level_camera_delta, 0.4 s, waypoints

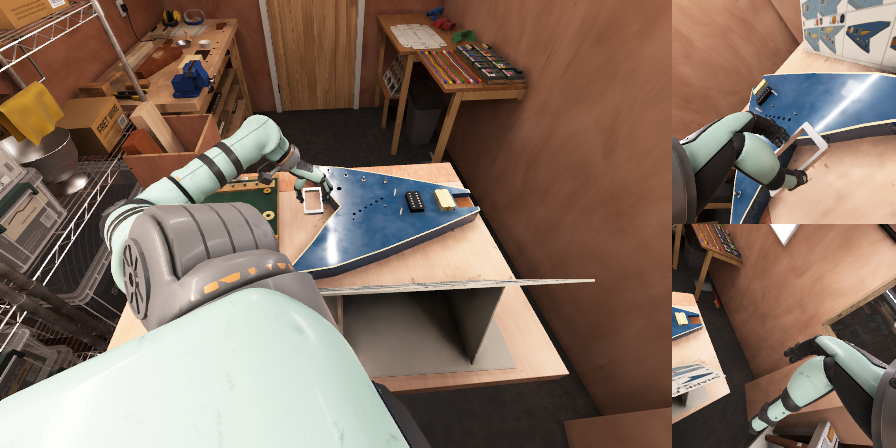R 285 29 125, 0 100 0, 87 0 50, 81, tips 13 -10 103, 18 89 104, 3 90 105. L -59 506 527, -1 100 -1, -99 -1 -11, 41, tips 13 -12 105, 20 -66 105, 5 -66 105. Base. Head 60 49. Camera 603, 0 75 66, 100 0 0

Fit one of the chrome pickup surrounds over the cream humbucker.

R501500500500500500500 L651502521500501499486t501478495i499511499m499512497 B500500500 E499499
